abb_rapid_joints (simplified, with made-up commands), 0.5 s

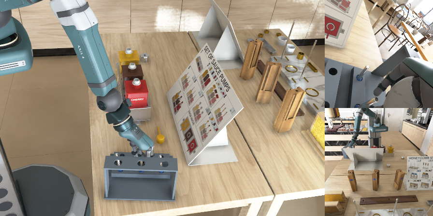R joints 59 55 104 -15 0, 367 -491 886, 0 0 -100, 51 -86 0, 12, tips 16 28 125, 15 66 126, 7 44 74. Torso joints 759. Base. Camera 24 -1144 1723, 41 65 -64, 88 -48 7
MoveAbsJ [59.5,54.5,103.5,-15.0,0.1], v10, fine, tool0;
g_MoveTo 11.9;
Set_thumb [15.6,27.9,124.5];
Set_index [15.5,66.0,126.0];
Set_middle [6.5,43.6,74.1];
Set_torso [759.2];
Set_base [0.0,0.0,0.0];

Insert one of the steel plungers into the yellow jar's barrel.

MoveAbsJ [59.5,54.5,103.7,-15.2,0.1], v10, fine, tool0;
g_MoveTo 0.6;
Set_thumb [15.2,35.0,124.6];
Set_index [16.4,54.9,126.1];
Set_middle [6.5,44.0,73.6];
